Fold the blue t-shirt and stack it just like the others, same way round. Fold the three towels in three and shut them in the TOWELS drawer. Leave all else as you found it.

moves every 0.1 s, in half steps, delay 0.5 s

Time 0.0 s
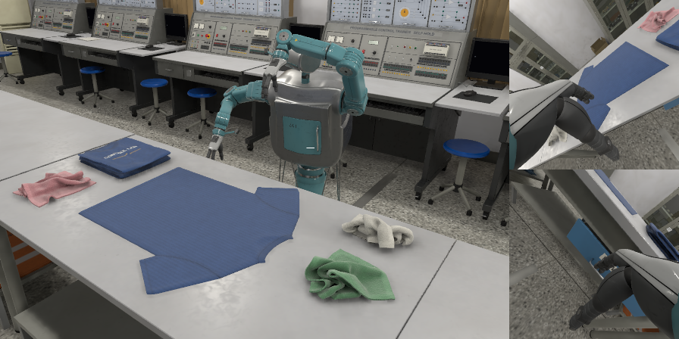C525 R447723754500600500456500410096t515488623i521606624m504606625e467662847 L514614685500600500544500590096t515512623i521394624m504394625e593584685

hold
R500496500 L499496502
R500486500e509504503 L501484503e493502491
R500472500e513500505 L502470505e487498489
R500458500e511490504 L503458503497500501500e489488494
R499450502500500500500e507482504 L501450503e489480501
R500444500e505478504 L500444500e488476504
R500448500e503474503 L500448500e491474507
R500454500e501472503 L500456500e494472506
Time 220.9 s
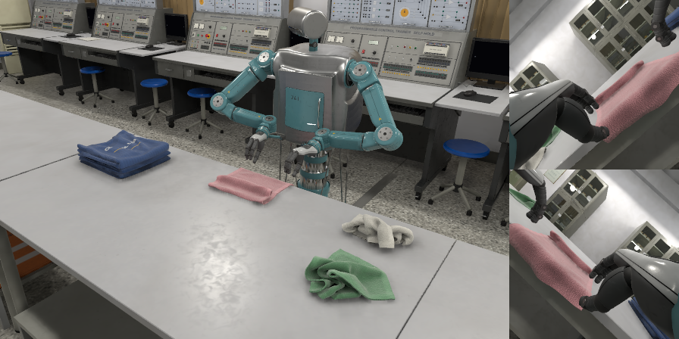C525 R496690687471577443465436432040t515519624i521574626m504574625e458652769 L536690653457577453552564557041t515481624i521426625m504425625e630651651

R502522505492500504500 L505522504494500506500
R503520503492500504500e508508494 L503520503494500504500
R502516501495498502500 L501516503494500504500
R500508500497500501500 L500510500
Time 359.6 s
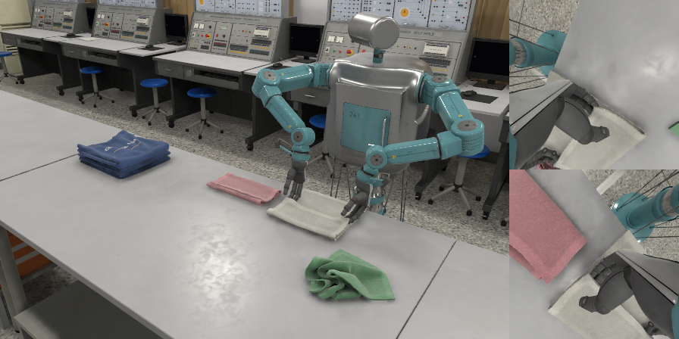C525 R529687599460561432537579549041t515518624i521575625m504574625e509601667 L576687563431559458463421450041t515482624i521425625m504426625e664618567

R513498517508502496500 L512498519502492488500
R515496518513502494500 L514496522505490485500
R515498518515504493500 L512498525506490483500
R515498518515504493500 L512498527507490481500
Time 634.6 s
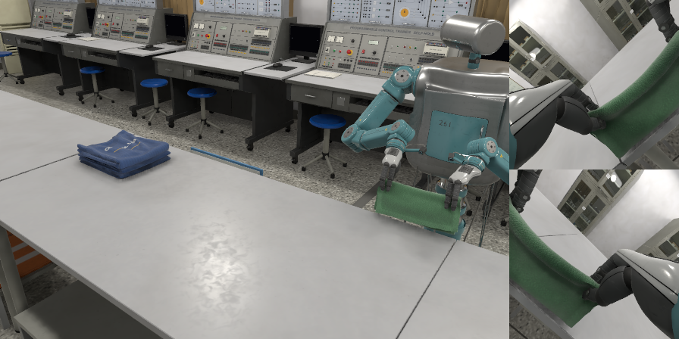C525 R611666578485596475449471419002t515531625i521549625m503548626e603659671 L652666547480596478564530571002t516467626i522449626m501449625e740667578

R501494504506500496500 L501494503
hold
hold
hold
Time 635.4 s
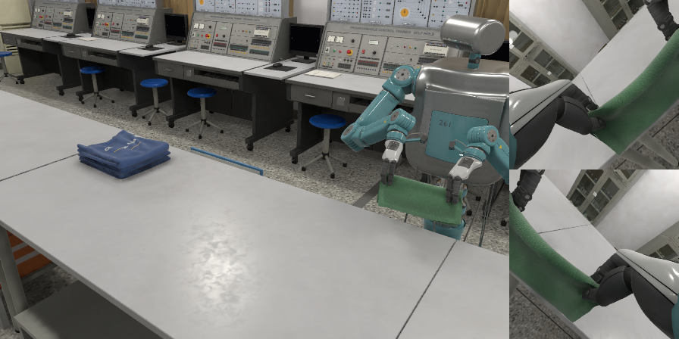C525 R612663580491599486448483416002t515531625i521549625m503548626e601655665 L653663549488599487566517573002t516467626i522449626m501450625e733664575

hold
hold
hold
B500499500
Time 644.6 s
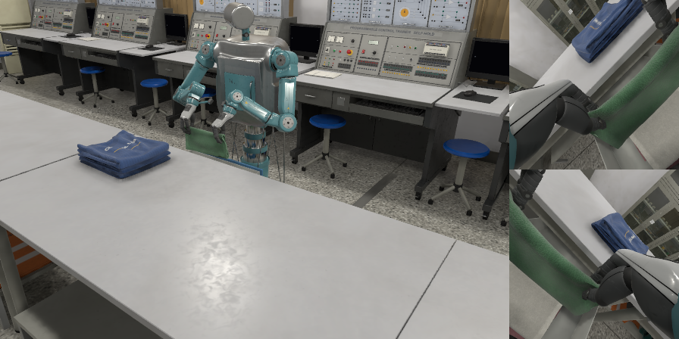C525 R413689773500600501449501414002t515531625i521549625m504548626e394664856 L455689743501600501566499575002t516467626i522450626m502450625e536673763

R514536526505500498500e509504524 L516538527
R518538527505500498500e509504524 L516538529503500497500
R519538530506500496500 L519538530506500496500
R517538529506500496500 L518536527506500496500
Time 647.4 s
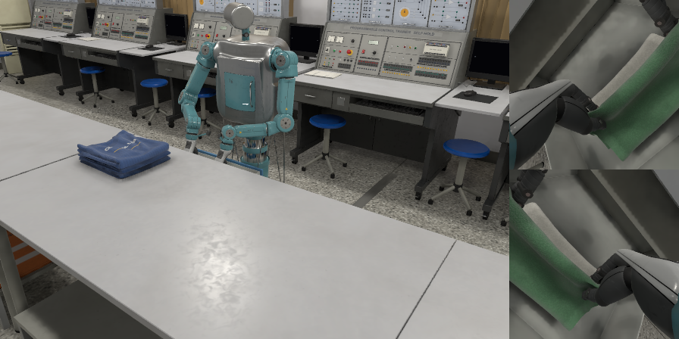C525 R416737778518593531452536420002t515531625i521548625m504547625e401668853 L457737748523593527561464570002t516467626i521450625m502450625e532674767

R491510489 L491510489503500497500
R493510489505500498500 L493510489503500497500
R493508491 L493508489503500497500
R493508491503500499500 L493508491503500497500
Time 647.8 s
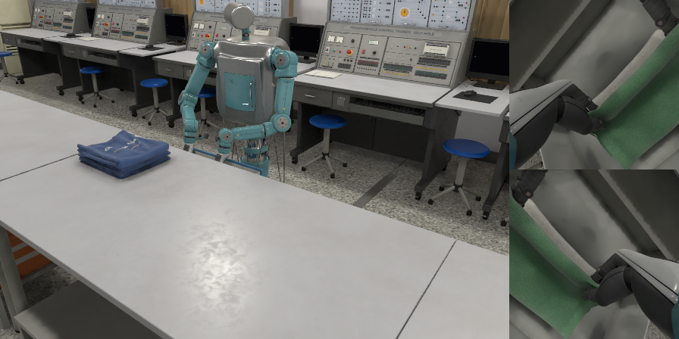C525 R413740775521592534453540421002t515531625i521548625m504547625e401668849 L455740745526592530560461569002t516468626i521450625m502450625e528673765

R493508491503500497500 L493508491503502497500
hold
L499502497
R500500500
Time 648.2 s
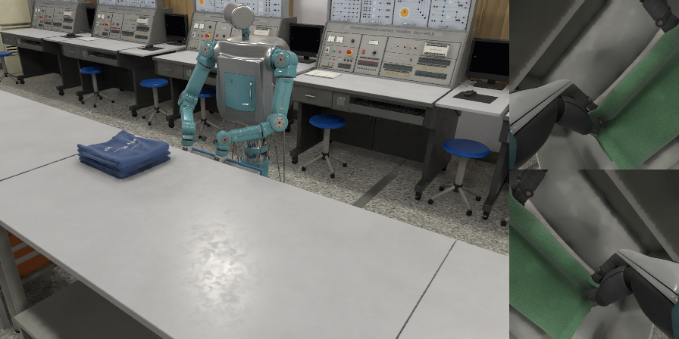C525 R412742773522591536453542422002t515531625i521548625m504547625e402668845 L454742743528591532559458569002t516468626i521450625m502450625e524672764

hold
hold
Rt504539483
Rt503533486i498483491m501493495 Lt503465485i497519491m503507496
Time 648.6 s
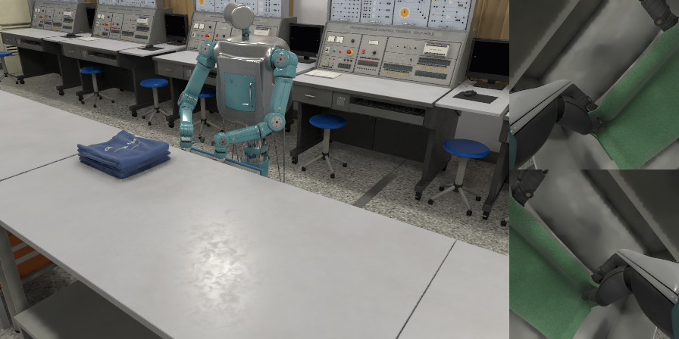C525 R411743772523590537454544423002t515531625i521548625m504547625e402667843 L453743742529590533559456568002t516468626i521450625m502450625e521672763

R500498500t501512496i500503499m500510500 L501498498t500488496i500496500m501493500
R500496500501500503500t500488500i500525501m500528502 L501496496500498500500t499511499i500476501m501475501
R499496497t500481499i500532501m500529501 L501494496t499520499i500469501m501473501
R499496496t499477500i499527499m501521499 L499494496t499525499i498474498m502478500
R498494495t500488499i500513499m501511498 L498494495t500514499i499487498m501489499
R496492494t500496500i500503499 L496492494t500504499i499497498
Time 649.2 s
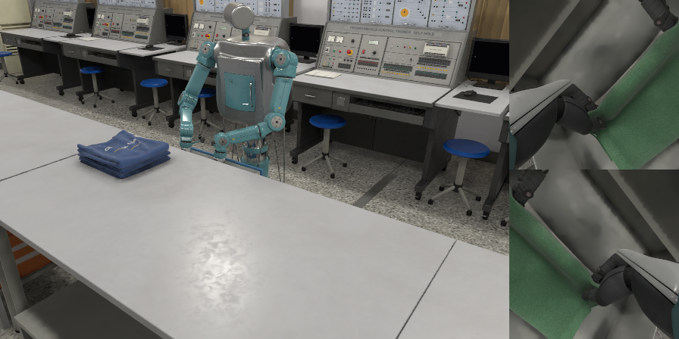C525 R411743772523590537454544423003t515532625i521550625m504550625e402667843 L453743742529590533559456568004t516467626i522449626m503448625e521672763

R494492492m500502500 L494492494t500499500i500501500m500499500
R494492492t500501500i500499500 L493492491
R493492489 L493492489
R493494489 L493494491
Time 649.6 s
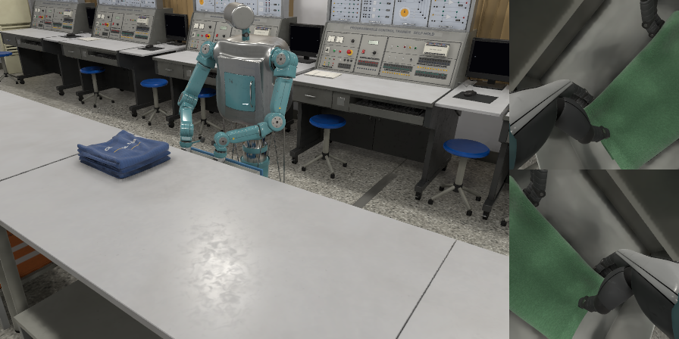C525 R411742772522590538453544423052t515513624i521581625m504579625e402667842 L453741741529590533559456568053t515488624i521419625m504421625e522671762

R494496492 L494496492
R496496494497500501500 L494496494499500502500
R496496494 L496496494
R496498494 L496498494499500502500
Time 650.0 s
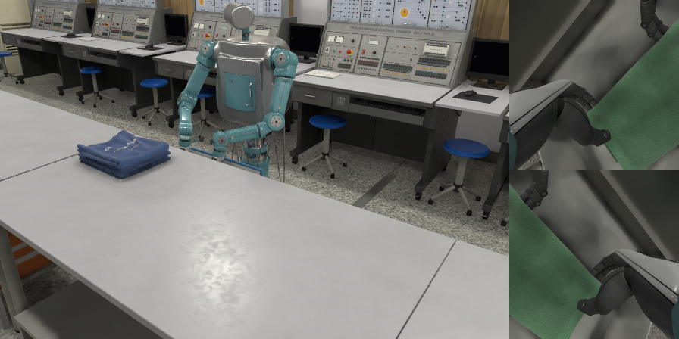C525 R409740769522590538453544423052t515513624i521580625m504581625e401666841 L451740739529590533559456568052t515487624i521420625m504420625e520671761

L498500495
R499500497
hold
hold
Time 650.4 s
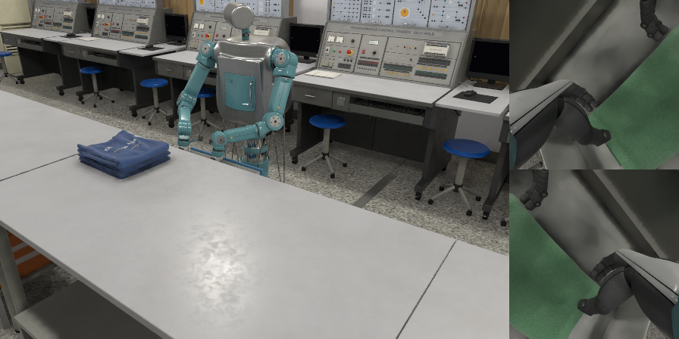C525 R408739768522590537453543423052t515513624i521580625m504581625e401666840 L450739738528590533559457568052t515487624i521420625m504420625e519670760

hold
R499486502495500502500t500505500i500495500m500495500 L500496500497500501500
R499474504492500504500 L499490502495500502500
R498468506492500504500i500495500m500495500 L501488503495500502500
R498466506492500504500t500504500i500495500m500495500 L502486501497500503500
R499462508492500506500t500504500i500495500m500495500 L502484501496500505500
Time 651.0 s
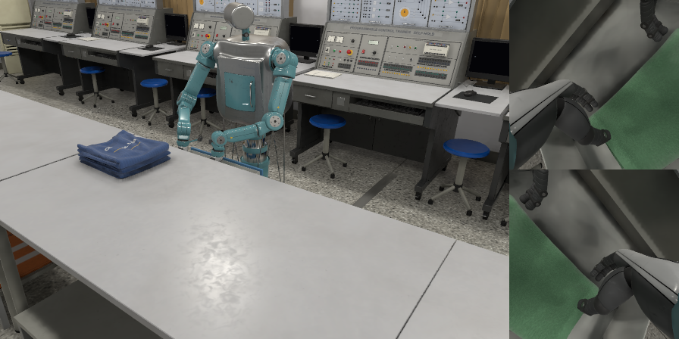C525 R408739768522590537453543423052t515513624i521580625m504581625e401666839 L450739737528590533559457568052t515487624i521420625m504420625e519670760

R498462512489500507500i500495500m500495500 L504484501494500504500
R495462515489502507500t500504500i500495500m500495500 L504480501494500504500e518502496
R493464519487502506500t500504500i500495500m500495500e479492537 L504476501494500504500
R491464526484502509500i500495500m500495500 L504474501494498504500
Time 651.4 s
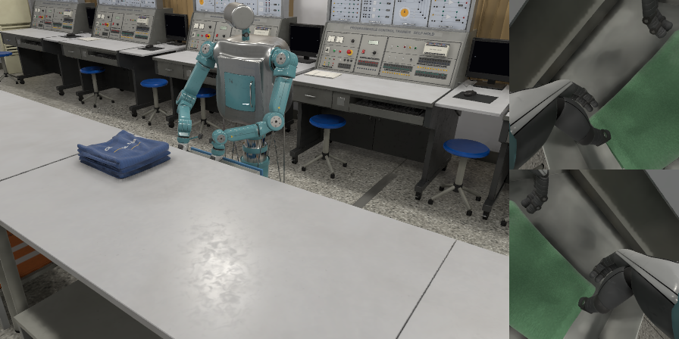C525 R408733768519593531452537420041t515518624i521574625m504575625e399666844 L450736737526592530560461570052t515487624i521420625m504420625e521671761

R489464538481502512500t500504500i500495500m500495500 L505470504494498506500
R485464556478504514500t500504500i500495500m500495500 L506466502491500507500
R482468570478506514500t500504500i500495500m500495500 L508462501491500507500
R485476581476506515500t500504500i500495500m500495500 L510456501491500507500
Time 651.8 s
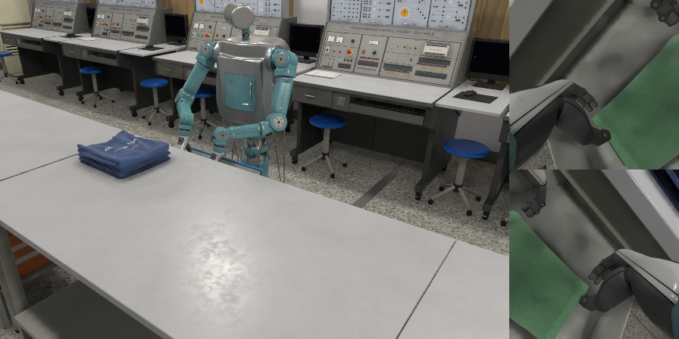C525 R407725771515596524450529418032t515522624i521569625m504569625e396665852 L450733737523594526561465571052t515487624i521420625m504420625e525671760

R489484587475504517500t499504500i500495500m500495500 L512452502489498509500
R497492590473504518500t499504500i500495500m500495500 L519444500486496510500
R502500592472504520500t500505500i500495500m500495500 L527436496486496510500
R510506594471504522500t500505500i500495500m500495500e526452596 L534430493485498512500
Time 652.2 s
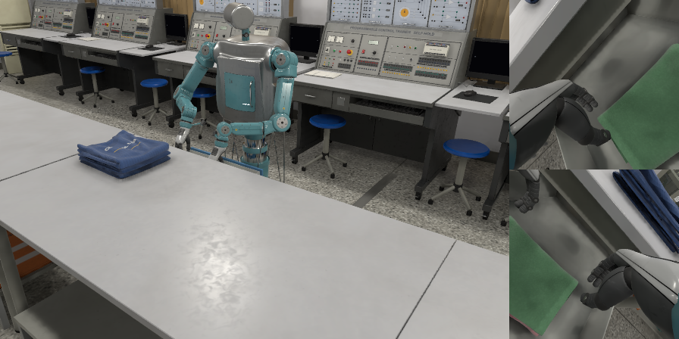C525 R403717782505600508445509417020t516527624i521562625m504562625e392661869 L451725738517596520562473573052t515487624i521420625m504420625e530672761

R517510597471504522500t500505500i500494500m500495500e533456583 L539428490485496512500
R528514592474504521500t500505500m500496500e541466571 L542430489485496512500
R536518585475502519500t500505500e548480557 L540434488486496510500
R547528580477500517500t500505500e551494541 L536440487486498510500
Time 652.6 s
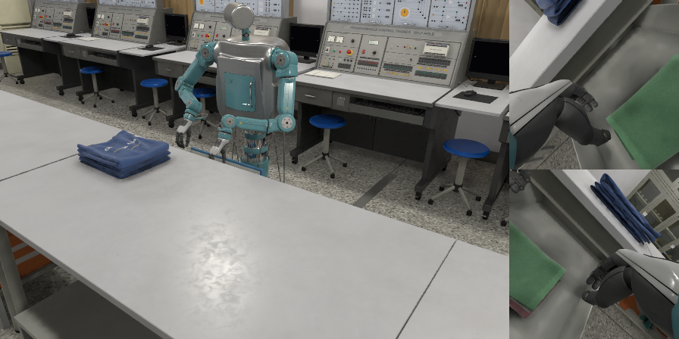C525 R401715797494599490443488419011t515531624i521557626m504557626e394653892 L454715737511599512562484576052t515487624i521420625m504420625e537673762

R550536576480500516500t500505500e552506528 L531446485489498509500
R546540564480500514500t500503499i500497499m500498499 L529452484489498507500
R538544549481500512500t501514495i499490496m500495498 L526458486492498506500
R527546526486500510500t502516493i499489495m500495497 L522462484492498504500e524486487
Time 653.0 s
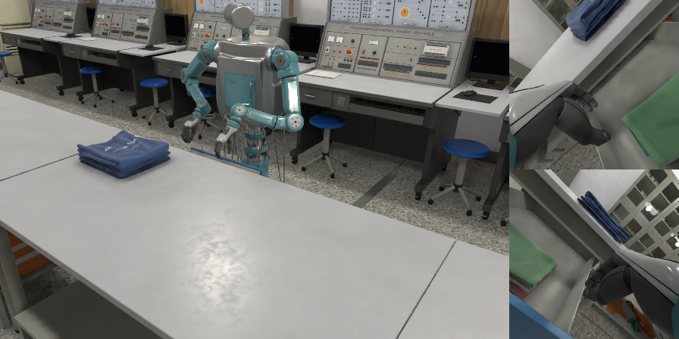C525 R405716816479593471445464425000t515537624i521551626m504551626e401645907 L462700735501600502561498579052t515487624i521420625m504420625e548671761

R516546510491500507500t501509497i499494497m500498499 L520468484492498504500e522486486
R508546501t501502499i500498499m500501500 L520470486494498504500
R506546500497500501500t501501499i500498499 L519474488494498504500
R506542500497500501500 L517478489494498504500
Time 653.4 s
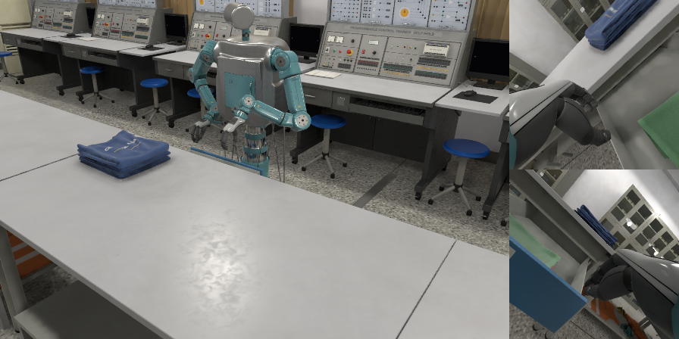C525 R416725831468584456450445433000t515541624i521550626m504549625e412648911 L469687731494600492560510580052t515487624i521420625m504420625e554669760

R506542500497500501500 L515480488495498502500
R504540499m500499500 L512482489495498502500
R503536497499500502500 L510484489
R503534497499500502500 L510488489497500503500
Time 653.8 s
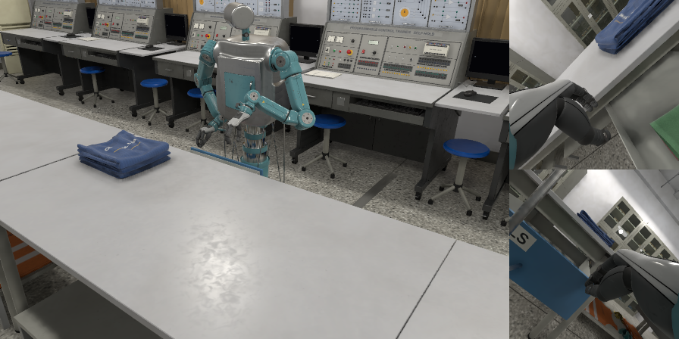C525 R418735833465580452452440435000t515541624i521551625m504550625e418655907 L473681728491599488558515580052t515487624i521420625m504420625e559667757

R503532499 L510488491497500503500
R503520499
L503498499
hold
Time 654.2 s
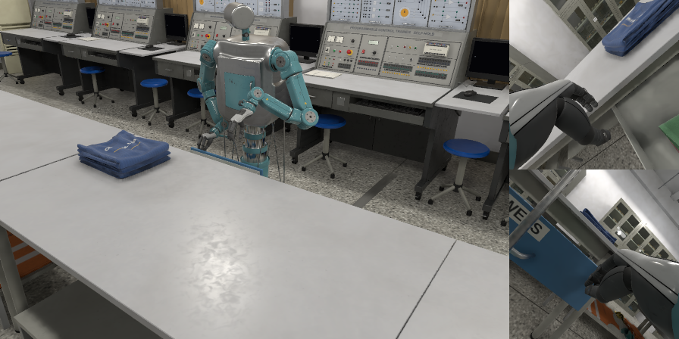C525 R419743832464579450453438437000t515541623i521551625m504549625e423660902 L476677725489598484557519580052t515487624i521420625m504420625e562665757

L500500500
hold
hold
R499500502
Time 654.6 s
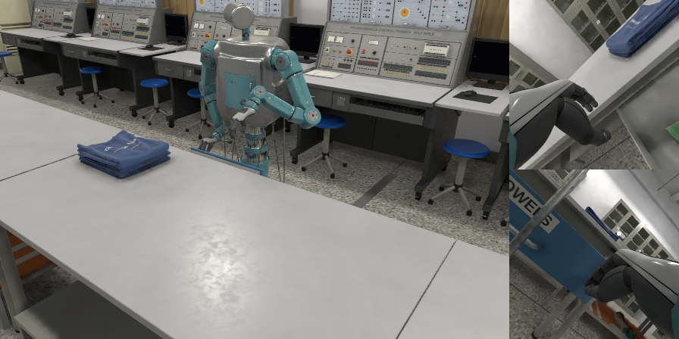C525 R420747832464579450454438437000t515541623i521551625m504549625e425663899 L477675724488598483557521580052t515487624i521420625m504420625e563664756

hold
R499500502
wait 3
R498500495
R493500491
R490500486
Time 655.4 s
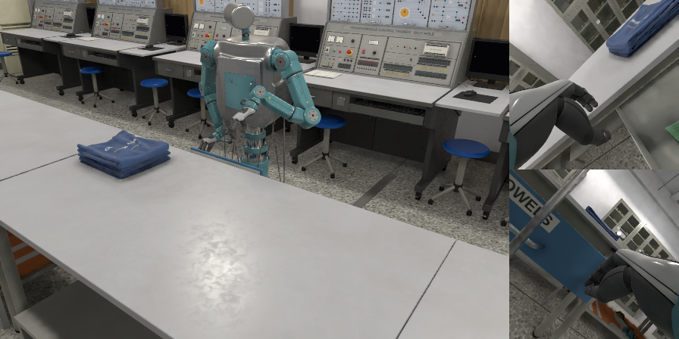C525 R420747832464579450454438437000t515541623i521551625m504549625e425663899 L477675724488598483557521580052t515487624i521420625m504420625e563664756

R488500485
R488500485
R488500485
R491500484
R489500483
R488500481
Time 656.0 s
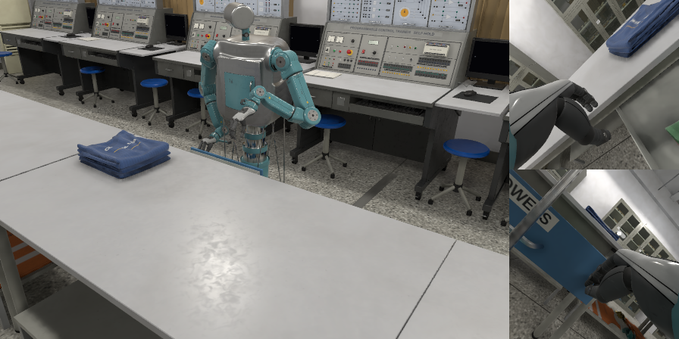C525 R418747830464579450454438437000t515541623i521551625m504549625e424663898 L477675724488598483557521580052t515487624i521420625m504420625e563664756

R481500475
R476500466
R473500463
R471500460
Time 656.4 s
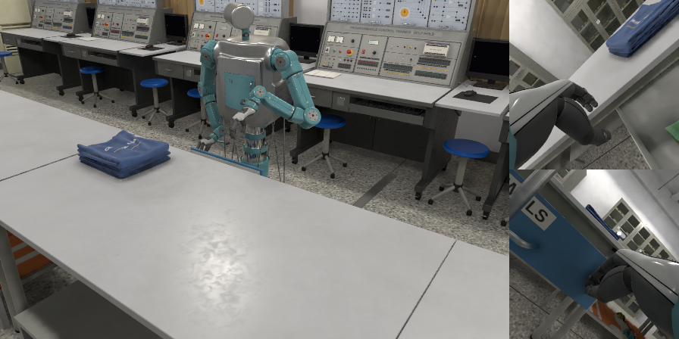C525 R416747827464579450453438436000t515540623i521551625m504547624e423664897 L477675724488598483557521580052t515487624i521420625m504420625e563664756

R468500457
R467500455
R467500455500500500500
R467500455
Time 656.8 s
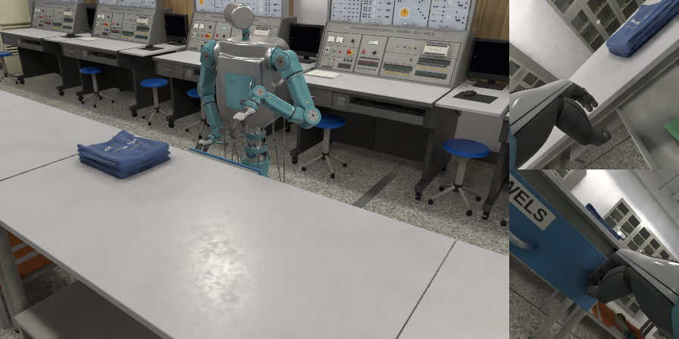C525 R413747823463579450454438437000t515540624i521551625m504546623e421665895 L477675724488598483557521580052t515487624i521420625m504420625e563664756

R467500455
R467500455
R467500455
R467500455
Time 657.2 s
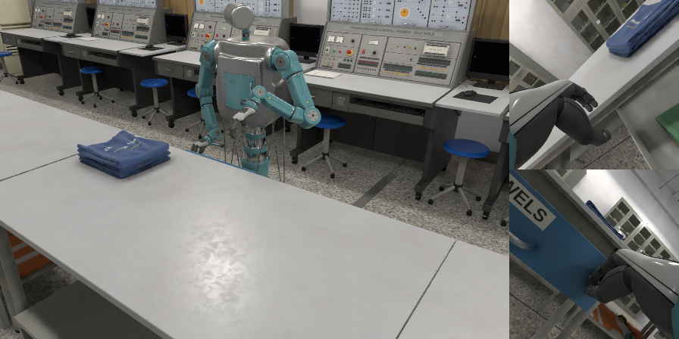C525 R407747815463578450454438437000t515540624i521551625m504545623e419666892 L477675724488598483557521580052t515487624i521420625m504420625e563664756

R467500455i500497499
R467500455
R469500455
R469500455
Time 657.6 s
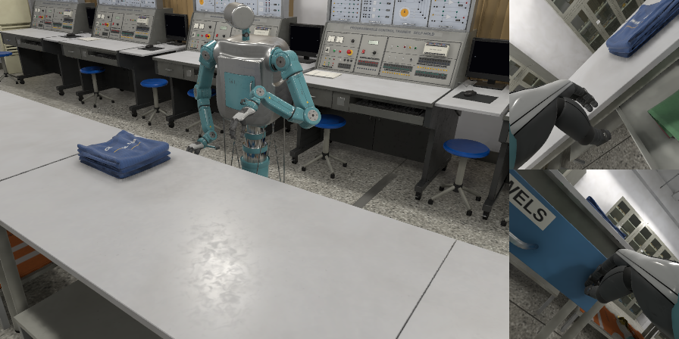C525 R400747806463578450454438437000t515540624i521551625m504545623e416668887 L477675724488598483557521580052t515487624i521420625m504420625e563664756

R468500453
R468500453
R467500455
R469500455
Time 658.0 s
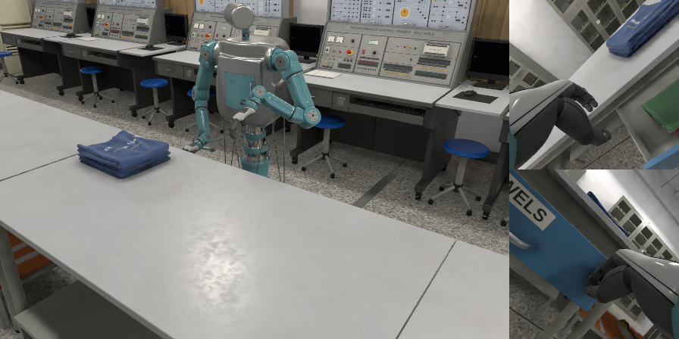C525 R394747798463578450454438437000t515540624i522550625m504545623e414669882 L477675724488598483557521580052t515487624i521420625m504420625e563664756

R469500455
R469500454
R468498453
R469498455
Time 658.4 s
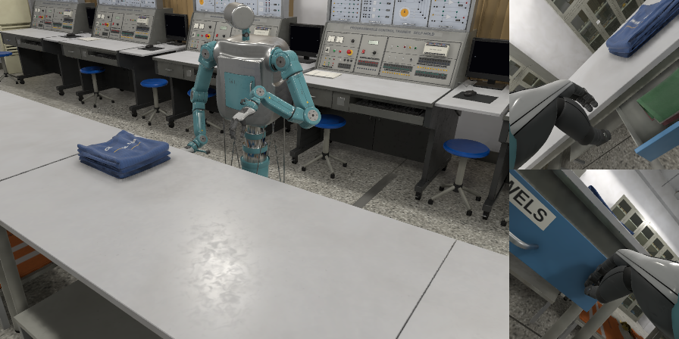C525 R388747790463578450454438437000t515540624i522550625m504545623e412670876 L477675724488598483557521580052t515487624i521420625m504420625e563664756

R469500455
R472500459
R473498461
R476498464
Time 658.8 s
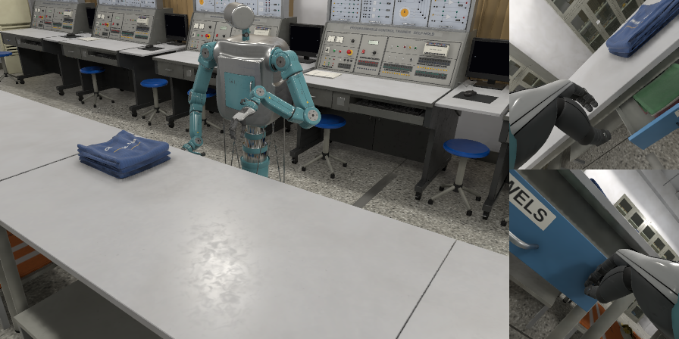C525 R383747783463578450454438437000t515540624i522550625m504545623e411671870 L477675724488598483557521580052t515487624i521420625m504420625e563664756

R479498468
R484498473
R485498476
R488498479
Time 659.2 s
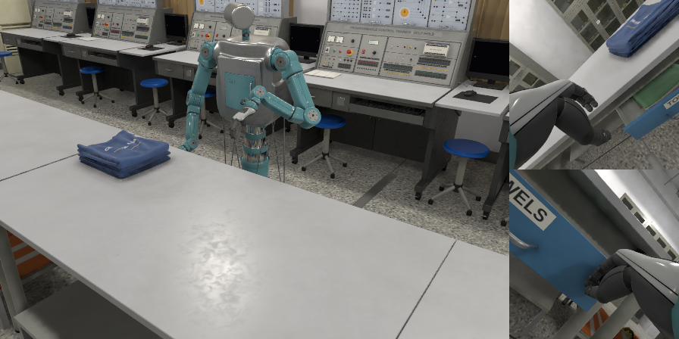C525 R377747776463578450454438437000t515540624i522550625m504545623e409672862 L477675724488598483557521580052t515487624i521420625m504420625e563664756

R489498482
R493498485
hold
hold
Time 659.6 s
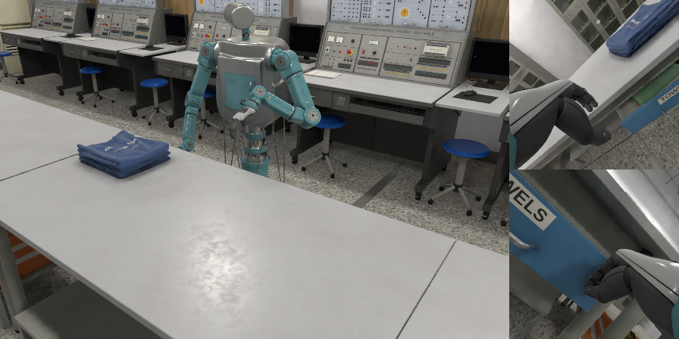C525 R373747771463578450453438437000t515540624i522550625m504545623e408672858 L477675724488598483557521580052t515487624i521420625m504420625e563664756

hold
R497498490
R494498487
R493498485
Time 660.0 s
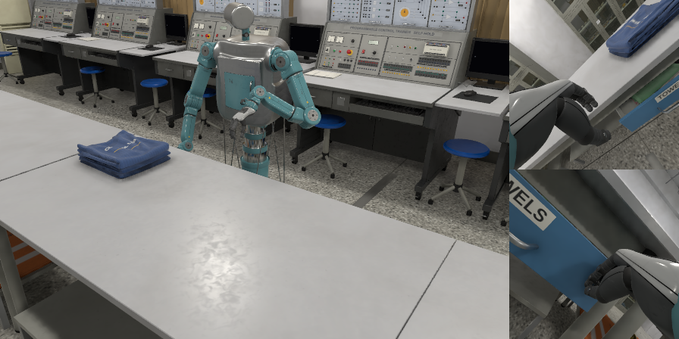C525 R372747769463578450453438437000t515540624i522550625m504545623e408671855 L477675724488598483557521580052t515487624i521420625m504420625e563664756

R491498482
R491500482
R491500482
R491498484
R491498484
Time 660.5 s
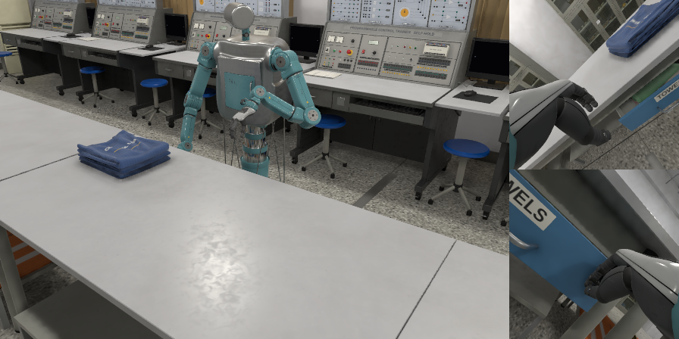C525 R371747768463578450453438437000t515540624i522550625m504545623e408671854 L477675724488598483557521580052t515487624i521420625m504420625e563664756

R491498484
R491498482
R491498482
R491498482
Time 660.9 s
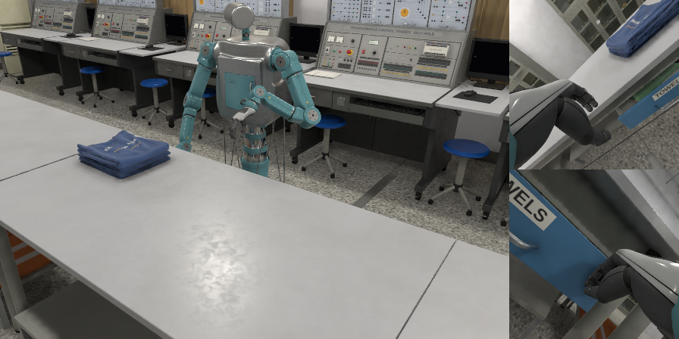C525 R370747766463578450453438437000t515540624i522550625m504545623e407671852 L477675724488598483557521580052t515487624i521420625m504420625e563664756

R491498484
R491498484
R491498482t500503499
R491498482
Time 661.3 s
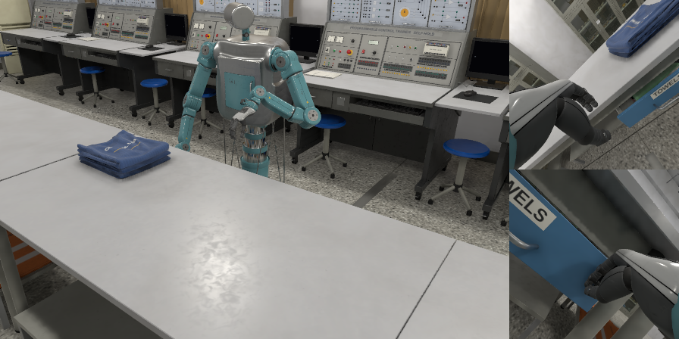C525 R368747764463578450453438437000t515540624i522550625m504545623e407671849 L477675724488598483557521580052t515487624i521420625m504420625e563664756

R491498482
R491498482
R491498482
R493498485
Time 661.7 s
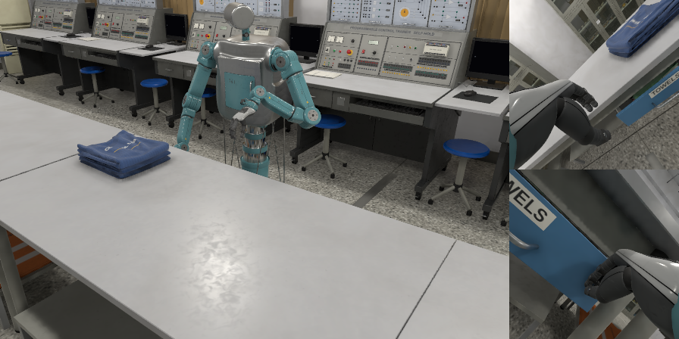C525 R367747762463578450453438437000t515540624i522550625m504545623e407670846 L477675724488598483557521580052t515487624i521420625m504420625e563664756

R493498485
R491498482
R491498482
R488500479m500505502
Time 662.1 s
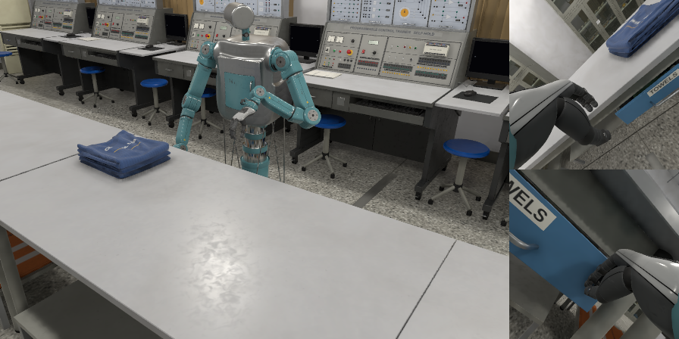C525 R365747760463578450453438437000t515540624i522550625m504545623e407670842 L477675724488598483557521580052t515487624i521420625m504420625e563664756

R503500499
hold
R499502497
hold
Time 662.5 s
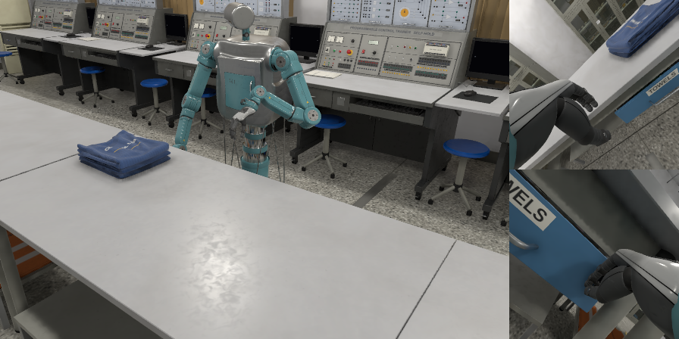C525 R364747759462578450454437438000t515539624i522550625m505543623e408669839 L477675724488598483557521580052t515487624i521420625m504420625e563664756

hold
hold
R507498504t500499500i500502501m499508503 Lt500506500i500494500m500495500
R514496515t499483503i502519504m499525505 Lt500511500i500489500m500489500
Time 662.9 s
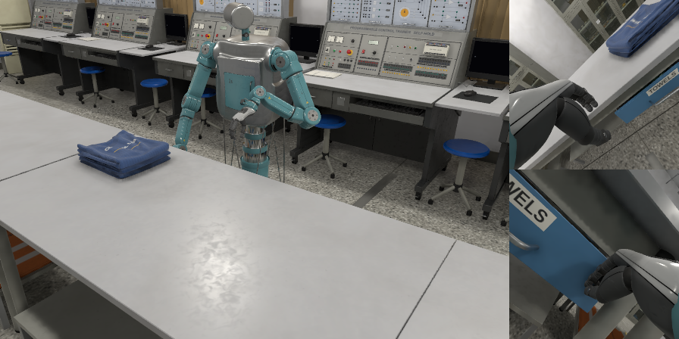C525 R365747759463578450454438437000t515539624i522550625m505545623e407669841 L477675724488598483557521580052t515487624i521420625m504420625e563664756

R517496525503500497500t500465502i501536502m499542503 Lt500513500i500487500m500487500
R520496528t500462500i500540499m500541500
R522492529503500499500i498528497m501532497
R523486531503500499500t500488498i499514497m501522496
R527484537503498497500i499505499m501512497
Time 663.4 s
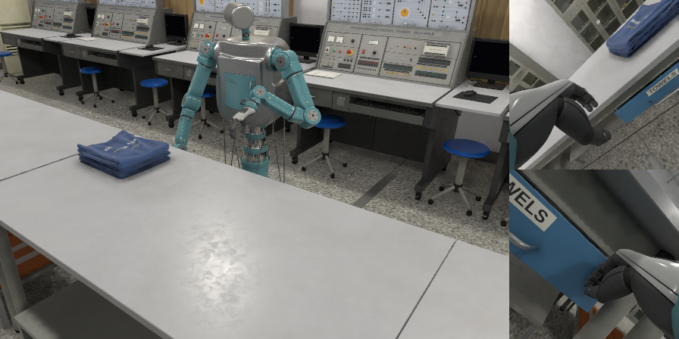C525 R366747760463578450454438437003t515536624i522554627m504554626e407670845 L477675724488598483557521580061t515491624i521415625m504415625e563664756

R528482541503498497500m500501500
R530476542503500497500i499500500m500496501
R532470543506500496500
R533460545508500494500
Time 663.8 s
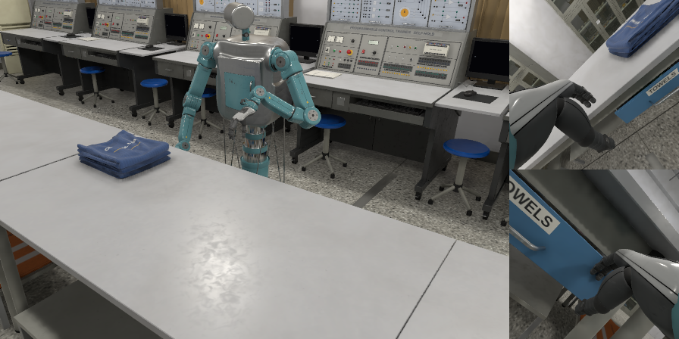C525 R370746766464580452452440436076t515501625i522592626m504593626e407671857 L477675724488598483557521580079t515500624i521406625m504406625e563664756

R534448548509500493500
R535436546511500493500
R533426539511500493500e472460562
R528420531511500491500
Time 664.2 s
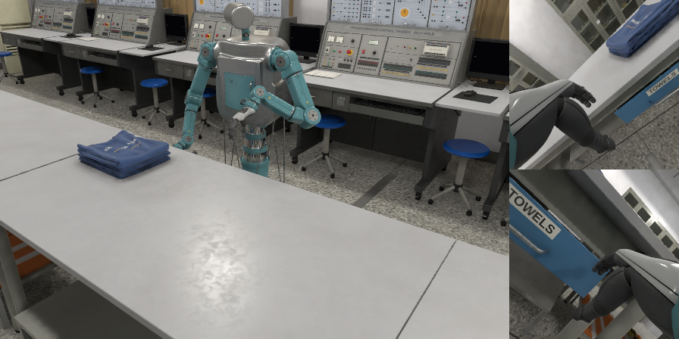C525 R377741775467582454451443434081t515499624i521595625m505596625e408670871 L477675724488598483557521580079t515501624i521406625m504406625e563664756

R523418520511500491500
R516420510511498491500
R509424503511498491500
R505428498511498493500e454466497
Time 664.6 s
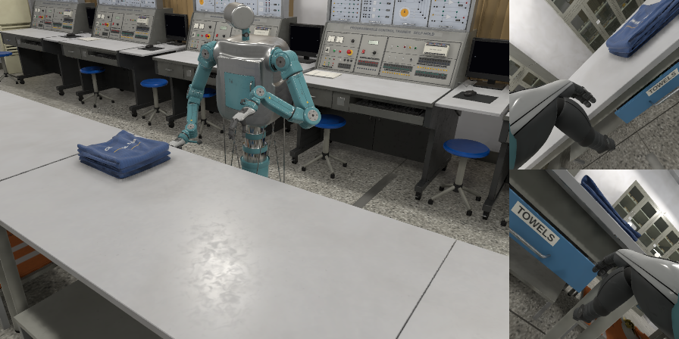C525 R384729785471587460448451430080t515499624i521594625m505595625e405663886 L477675724488598483557521580079t515501624i521406625m504406625e563664756

R505432498509498493500e458470492
R505436498509500493500e465476492
R503440497508500494500e470480490
R503446497508500496500
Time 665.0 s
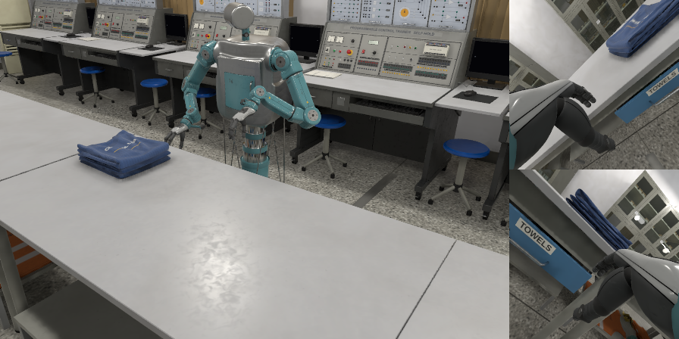C525 R389712789477592468446460426080t515499624i521594625m505595625e396655891 L477675724488598483557521580079t515501624i521406625m504406625e563664756

R503454499506498496500
R503460499506498496500
R501464498505500498500
R501468498503500497500
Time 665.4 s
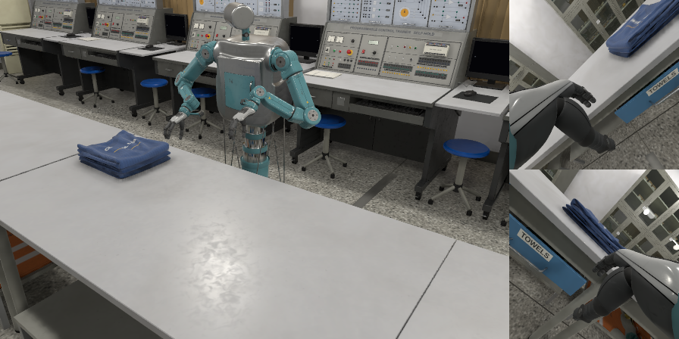C525 R390698789482595474444469423080t515499624i521594625m505595625e388650889 L477675724488598483557521580079t515501624i521406625m504406625e563664756

R501472498503500497500
R501482498
hold
R500500500
